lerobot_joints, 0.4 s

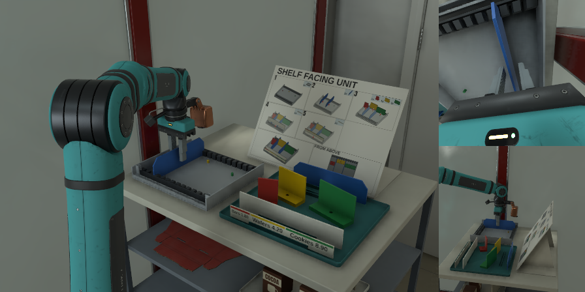R joints -38 8 98 0 74 32, 591 407 47, 0 -1 -100, -10 99 -1, 28. Camera -188 -601 658, 62 66 -42, 72 -69 -2
{"j1.pos": -37.6, "j2.pos": 8.0, "j3.pos": 98.1, "j4.pos": -0.3, "j5.pos": 74.1, "j6.pos": 31.8, "grip.pos": 26}

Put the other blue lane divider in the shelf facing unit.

{"j1.pos": -36.2, "j2.pos": 6.8, "j3.pos": 92.2, "j4.pos": -0.3, "j5.pos": 81.3, "j6.pos": 33.7, "grip.pos": 26}
